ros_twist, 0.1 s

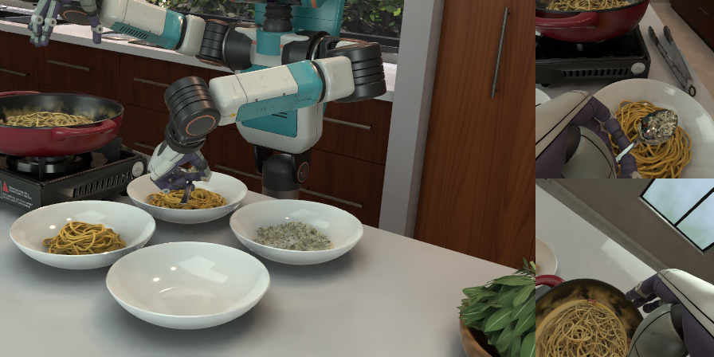R 559 -130 306, 0 0 -100, 99 -17 0, 93, tips 15 -10 122, 21 103 119, 4 105 123, -13 105 119, -28 101 98. L 531 154 80, -60 7 -80, -21 95 24, 0, tips 18 -32 105, 20 -49 107, 6 -31 90, -9 -33 100, -18 -32 71. Camera 1413 921 490, -78 -53 -32, -58 81 5

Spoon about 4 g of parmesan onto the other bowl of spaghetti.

right_twist: {linear: {x: 0.000, y: 0.000, z: 0.000}, angular: {x: 0.00, y: 0.00, z: 0.00}}
right_gripper: {position: 0.093}
right_thumb: {thumb_x: 0.000, thumb_y: 0.000, thumb_z: 0.000}
right_index: {index_x: 0.000, index_y: 0.000, index_z: 0.000}
right_middle: {middle_x: 0.000, middle_y: 0.000, middle_z: 0.000}
right_ring: {ring_x: 0.000, ring_y: 0.000, ring_z: 0.000}
right_little: {little_x: 0.000, little_y: 0.000, little_z: 0.000}
left_twist: {linear: {x: 0.004, y: -0.049, z: 0.001}, angular: {x: -0.05, y: -0.04, z: -0.09}}
left_gripper: {position: 0.000}
left_thumb: {thumb_x: 0.000, thumb_y: 0.000, thumb_z: 0.000}
left_index: {index_x: 0.000, index_y: 0.000, index_z: 0.000}
left_middle: {middle_x: 0.000, middle_y: 0.000, middle_z: 0.000}
left_ring: {ring_x: 0.000, ring_y: 0.000, ring_z: 0.000}
left_little: {little_x: 0.000, little_y: 0.000, little_z: 0.000}
